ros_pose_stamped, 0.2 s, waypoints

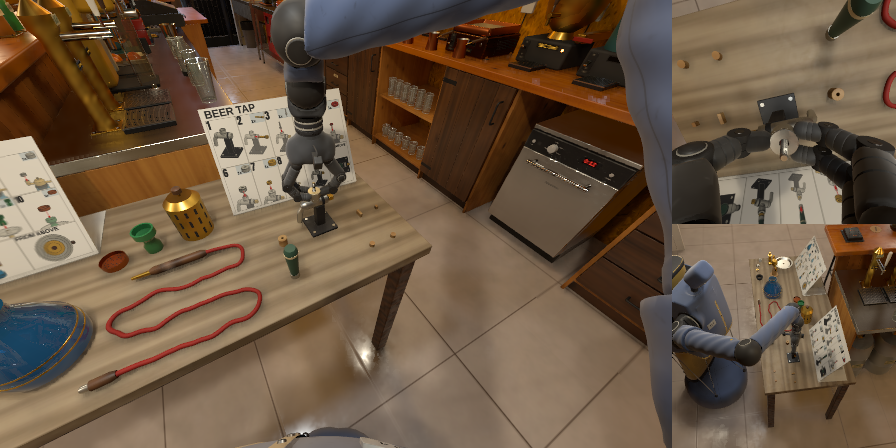R 667 78 113, 0 0 -100, -25 97 0, 21, tips 0 -25 158, 15 20 160, -15 18 160. Head 2 45. Camera 138 1 537, 71 3 -71, 4 -100 0
pose: {position: {x: 0.6667, y: 0.0785, z: 0.1125}, orientation: {x: -0.125, y: 0.992, z: 0.000, w: 0.000}}
gripper: {position: 0.0215}
thumb: {thumb_x: 0.0000, thumb_y: -0.0249, thumb_z: 0.1584}
index: {index_x: 0.0152, index_y: 0.0199, index_z: 0.1596}
middle: {middle_x: -0.0152, middle_y: 0.0183, middle_z: 0.1601}
head: {pan: 0.038, tilt: 0.781}

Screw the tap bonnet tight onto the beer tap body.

pose: {position: {x: 0.6645, y: 0.0783, z: 0.1123}, orientation: {x: -0.001, y: 1.000, z: 0.001, w: -0.001}}
gripper: {position: 0.0064}
thumb: {thumb_x: 0.0000, thumb_y: -0.0128, thumb_z: 0.1526}
index: {index_x: 0.0152, index_y: 0.0113, index_z: 0.1553}
middle: {middle_x: -0.0152, middle_y: 0.0079, middle_z: 0.1547}
